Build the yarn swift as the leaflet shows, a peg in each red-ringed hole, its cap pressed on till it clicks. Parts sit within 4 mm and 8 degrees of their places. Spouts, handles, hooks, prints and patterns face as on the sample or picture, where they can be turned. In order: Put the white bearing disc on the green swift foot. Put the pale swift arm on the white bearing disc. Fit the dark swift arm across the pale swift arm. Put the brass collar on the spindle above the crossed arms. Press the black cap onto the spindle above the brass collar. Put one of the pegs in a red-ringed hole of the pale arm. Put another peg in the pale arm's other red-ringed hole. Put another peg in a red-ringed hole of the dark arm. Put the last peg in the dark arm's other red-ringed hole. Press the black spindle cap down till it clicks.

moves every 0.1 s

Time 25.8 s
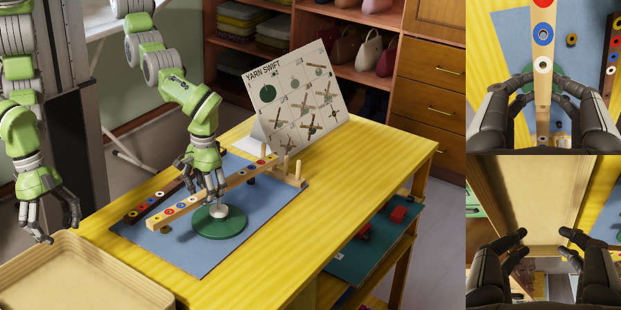C532 R406707503527594479561500579050t518467646i518533647m482533647r482467647e370684582 L484719553500600500431500572021t519517646i518481646m482481646r482518646e454664624

hold
hold
hold
L500504502
L501509502501500499500
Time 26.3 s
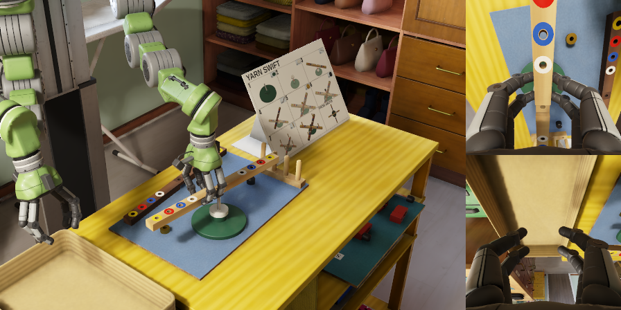C532 R406707503527594479561500579050t518467646i518533647m482533647r482467647e370684582 L484719553500600500431500573021t519517646i518481646m482481646r482518646e454664624

L501511502
L499511501
L499516502
L499520502
